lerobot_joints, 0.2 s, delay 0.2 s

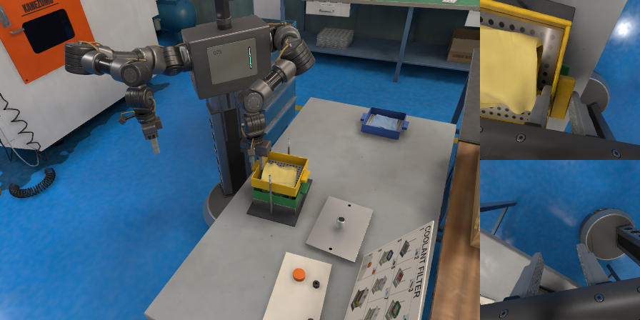R joints 136 58 -130 124 -78 20 -121, 413 -408 291, 0 0 -100, -100 -1 0, 49. L joints 102 -11 -117 78 -63 17 -41, 514 -47 148, 0 0 -100, -66 -75 0, 25. Torso joints 796. Base. Camera 1496 -347 1041, -75 18 -64, 30 95 -9
{"right_j1.pos": 136.1, "right_j2.pos": 58.1, "right_j3.pos": -129.5, "right_j4.pos": 124.0, "right_j5.pos": -78.4, "right_j6.pos": 19.5, "right_j7.pos": -120.6, "right_grip.pos": 44, "left_j1.pos": 101.7, "left_j2.pos": -11.0, "left_j3.pos": -117.2, "left_j4.pos": 77.8, "left_j5.pos": -63.2, "left_j6.pos": 17.4, "left_j7.pos": -41.5, "left_grip.pos": 23, "t1.pos": 795.8, "forward.pos": 0.0, "left.pos": 0.0, "turn_left.pos": 0.0}

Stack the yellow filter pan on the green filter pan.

{"right_j1.pos": 136.2, "right_j2.pos": 58.2, "right_j3.pos": -129.5, "right_j4.pos": 124.1, "right_j5.pos": -78.4, "right_j6.pos": 19.5, "right_j7.pos": -120.6, "right_grip.pos": 44, "left_j1.pos": 100.8, "left_j2.pos": -11.5, "left_j3.pos": -117.8, "left_j4.pos": 77.3, "left_j5.pos": -63.2, "left_j6.pos": 16.5, "left_j7.pos": -41.0, "left_grip.pos": 0, "t1.pos": 795.9, "forward.pos": 0.0, "left.pos": 0.0, "turn_left.pos": 0.0}
